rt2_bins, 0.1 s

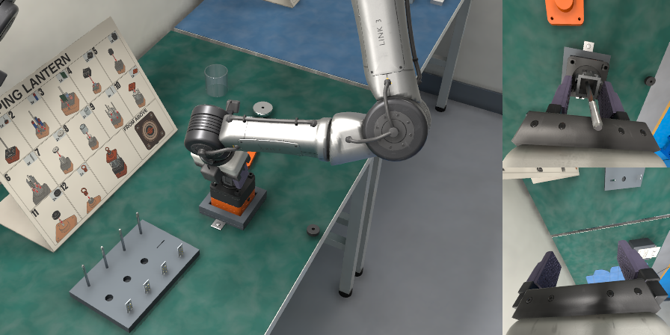R 576 -150 359, 0 0 -100, 0 100 0, 94. L 199 95 105, -37 0 -93, 0 100 0, 45. Base. Camera 1008 584 1046, -63 -34 -70, -47 88 -1

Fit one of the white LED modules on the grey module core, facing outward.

0 128 128 128 128 128 128 0 128 128 131 128 128 128 116 128 128 128
